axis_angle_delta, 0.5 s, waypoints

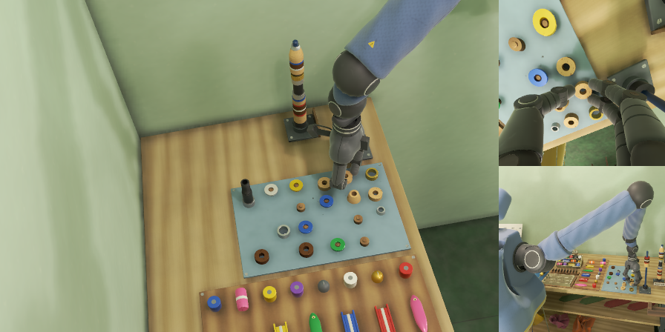R 550 -639 26, 0 -1 -100, -45 -89 1, 21, tips 0 -23 175, 15 20 177, -15 21 177. Base. Camera 696 201 1220, 5 -60 -80, -99 6 -11

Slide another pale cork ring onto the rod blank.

position: 0.4 0.9 16.8; rotation: 0.01 0.00 -1.00 34.1; gripper: 0.6; thumb: 0.0 1.3 -0.5; index: 0.0 -1.0 -0.3; middle: 0.0 -1.0 -0.3
base: 0.0 0.0 0.0
